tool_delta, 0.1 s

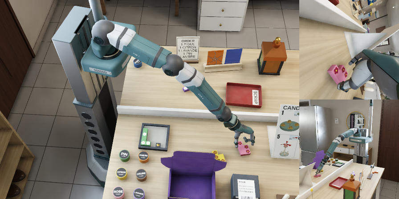R 404 1529 804, 6 89 -46, 99 0 13, 45, tips 15 6 125, 15 87 125, 7 44 74. Base. Camera 2373, -5 81 59, 100 6 0

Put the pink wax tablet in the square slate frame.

R501499508500500500495t500503500i500495500m500500500 B500500500
